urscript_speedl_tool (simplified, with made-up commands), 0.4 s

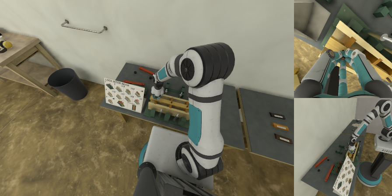R 87 754 451, 2 100 0, 82 -2 -58, 5, tips 0 -9 146, 10 -3 146, 7 9 146, -6 9 146, -9 -3 146. Base. Camera 950, 0 86 50, 100 0 0

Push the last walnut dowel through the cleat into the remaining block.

speedl(in_tool([0.001, -0.001, 0.024, 0.00, 0.00, 0.00]), a=5)
rq_move(198)
set_thumb([0.003, 0.002, -0.002])
set_index([-0.005, -0.005, -0.005])
set_middle([-0.002, 0.004, 0.004])
set_ring([0.000, 0.000, 0.000])
set_little([-0.002, 0.007, 0.000])
set_base([0.000, 0.000, 0.000])
